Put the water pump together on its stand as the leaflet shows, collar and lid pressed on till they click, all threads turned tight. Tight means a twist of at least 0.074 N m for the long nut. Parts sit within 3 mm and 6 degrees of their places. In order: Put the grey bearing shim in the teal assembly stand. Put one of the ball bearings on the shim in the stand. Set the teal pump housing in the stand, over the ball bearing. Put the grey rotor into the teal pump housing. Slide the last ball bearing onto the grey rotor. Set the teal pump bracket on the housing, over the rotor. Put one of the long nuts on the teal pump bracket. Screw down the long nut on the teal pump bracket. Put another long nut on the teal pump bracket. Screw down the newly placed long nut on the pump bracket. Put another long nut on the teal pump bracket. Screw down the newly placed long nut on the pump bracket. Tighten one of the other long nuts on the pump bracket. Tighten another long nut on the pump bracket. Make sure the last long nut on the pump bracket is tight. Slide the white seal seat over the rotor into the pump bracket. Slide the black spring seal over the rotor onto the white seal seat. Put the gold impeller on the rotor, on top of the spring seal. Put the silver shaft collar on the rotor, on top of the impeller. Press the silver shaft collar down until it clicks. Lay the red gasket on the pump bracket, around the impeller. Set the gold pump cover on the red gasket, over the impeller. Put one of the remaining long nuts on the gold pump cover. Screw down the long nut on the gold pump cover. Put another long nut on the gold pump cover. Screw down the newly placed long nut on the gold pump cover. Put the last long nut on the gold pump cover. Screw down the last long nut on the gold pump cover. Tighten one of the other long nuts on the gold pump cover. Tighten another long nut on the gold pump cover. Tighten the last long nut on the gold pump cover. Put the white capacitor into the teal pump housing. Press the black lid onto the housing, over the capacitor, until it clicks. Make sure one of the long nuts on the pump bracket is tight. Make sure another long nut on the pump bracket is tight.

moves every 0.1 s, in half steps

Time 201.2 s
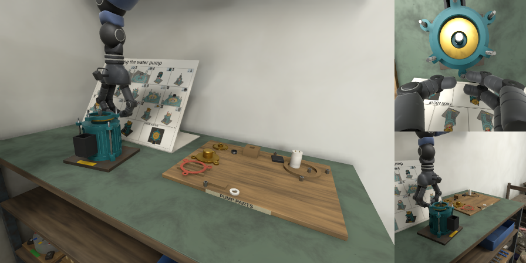C517 R431541419499600500410500544015t500481658i515520661m485518660e510413359

R521498513
R521496506i500497499
R473496507e474498517
R427498508
R444498498
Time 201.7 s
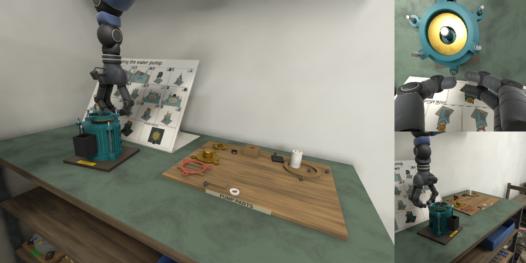C517 R425541421499600500410500544014t500481658i515517660m485518660e505413362

R491498483
R513496470t500500501i500501500
R506496464
R491498466
R482498476
